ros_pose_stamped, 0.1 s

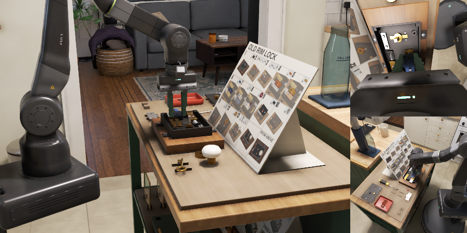R 408 -197 97, 0 0 -100, -91 42 0, 28. Base. Camera -429 -1302 542, 57 76 -31, 80 -61 -2
pose: {position: {x: 0.4080, y: -0.1974, z: 0.0972}, orientation: {x: -0.540, y: 0.842, z: 0.000, w: 0.001}}
gripper: {position: 0.0275}
base: {forward: 0.0000, left: 0.0000, turn_left: 0.000}

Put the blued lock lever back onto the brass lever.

pose: {position: {x: 0.4055, y: -0.2009, z: 0.0904}, orientation: {x: -0.540, y: 0.842, z: -0.002, w: -0.001}}
gripper: {position: 0.0216}
base: {forward: 0.0001, left: 0.0000, turn_left: 0.000}
